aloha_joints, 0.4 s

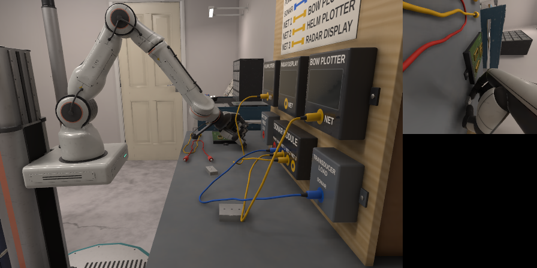R joints -4 26 119 -47 -35 -19, 702 126 856, 74 -15 -65, 19 98 -1, 7, tips 22 46 153, 25 83 156, 9 64 89, -14 60 80, -31 59 73. Torso joints 456. Base. Camera 448 -959 1175, 5 97 -23, 100 -5 -1
[-0.068, 0.454, 2.073, -0.822, -0.615, -0.325, 0.05, 0.022, 0.046, 0.153, 0.025, 0.083, 0.156, 0.009, 0.064, 0.089, -0.014, 0.060, 0.080, -0.031, 0.059, 0.073, 0.456, 0.000, 0.000, 0.000]

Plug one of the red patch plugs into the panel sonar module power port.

[-0.066, 0.441, 2.073, -0.844, -0.609, -0.303, 0.13, 0.024, 0.040, 0.155, 0.024, 0.095, 0.157, 0.009, 0.063, 0.098, -0.014, 0.059, 0.085, -0.031, 0.057, 0.077, 0.456, 0.000, 0.000, 0.000]
